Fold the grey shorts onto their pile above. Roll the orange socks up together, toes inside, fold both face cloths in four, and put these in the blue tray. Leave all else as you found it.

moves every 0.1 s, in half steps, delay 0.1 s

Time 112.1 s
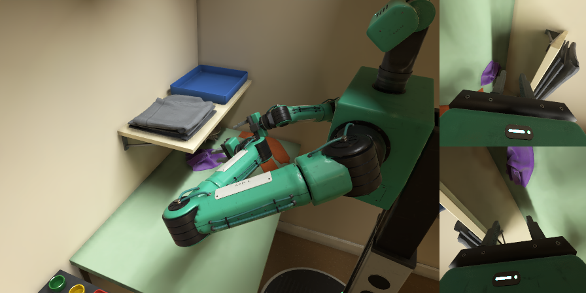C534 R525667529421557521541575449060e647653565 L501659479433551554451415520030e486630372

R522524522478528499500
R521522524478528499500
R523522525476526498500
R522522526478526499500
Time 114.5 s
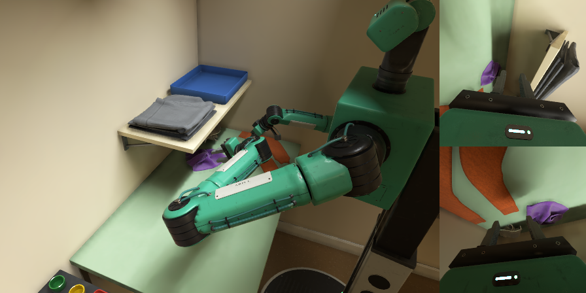C534 R546700569460586532438501421060e660667551 L501659479433551554451415520030e486630372

R512524539490534501500
R509524540487534502500
R509524540487532502500
R510524543490532501500
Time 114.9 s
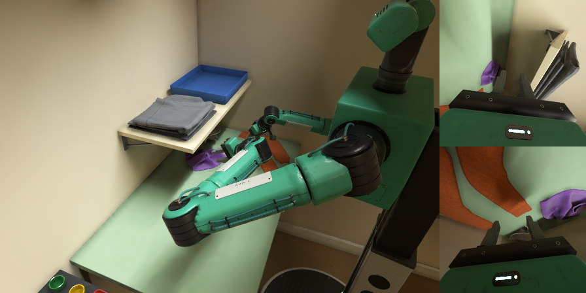C534 R548706578468588534421494439060e658670548 L501659479433551554451415520030e486630372

R511524541490532501500
R510522543490534501500
R508522542488534500500
R507522543488532500500
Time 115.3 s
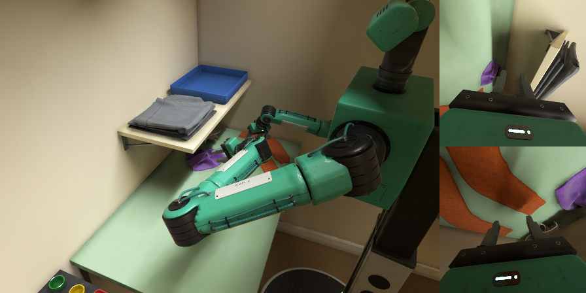C534 R550711587475591533409489460060e654672546 L501659479433551554451415520030e486630372

R507522543489532503500
R509520544490534501500
R509520544490534501500
R506518545490532501500
